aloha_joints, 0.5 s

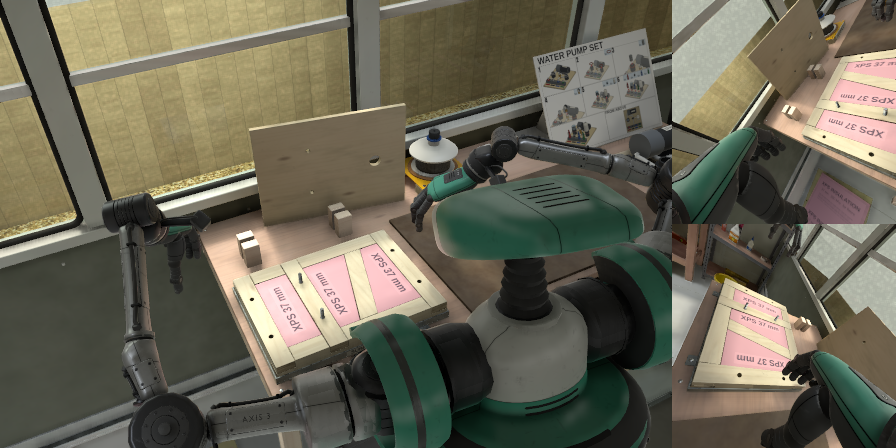R joints 114 58 -89 114 108 -60 -9, 475 -92 147, 1 4 -100, 43 90 4, 77, tips 15 1 124, 21 93 125, 4 93 125, -12 94 122, -27 92 108. L joints 99 89 -58 97 104 -86 -15, 463 440 224, -3 1 -100, -89 45 4, 80, tips 15 1 125, 21 -94 125, 4 -94 126, -13 -95 121, -28 -95 107. Torso joints 189. Base. Camera -435 434 950, 76 -24 -60, -34 -94 -6
[1.733, 1.546, -1.008, 1.684, 1.814, -1.509, -0.261, 0.84, 0.015, 0.001, 0.125, 0.021, -0.094, 0.125, 0.004, -0.094, 0.126, -0.013, -0.095, 0.121, -0.028, -0.095, 0.107, 1.997, 1.020, -1.548, 1.992, 1.881, -1.041, -0.163, 0.81, 0.015, 0.001, 0.124, 0.021, 0.093, 0.125, 0.004, 0.093, 0.125, -0.012, 0.094, 0.122, -0.027, 0.092, 0.108, 0.189, 0.000, 0.000, 0.000]

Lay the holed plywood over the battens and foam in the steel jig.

[1.729, 1.548, -1.011, 1.687, 1.814, -1.504, -0.262, 0.84, 0.015, 0.002, 0.124, 0.021, -0.094, 0.125, 0.004, -0.094, 0.126, -0.013, -0.095, 0.121, -0.027, -0.095, 0.107, 2.035, 1.360, -1.451, 1.991, 1.893, -1.236, -0.155, 0.80, 0.015, 0.001, 0.124, 0.021, 0.093, 0.125, 0.004, 0.093, 0.125, -0.012, 0.094, 0.121, -0.028, 0.095, 0.107, 0.190, 0.000, 0.000, 0.000]
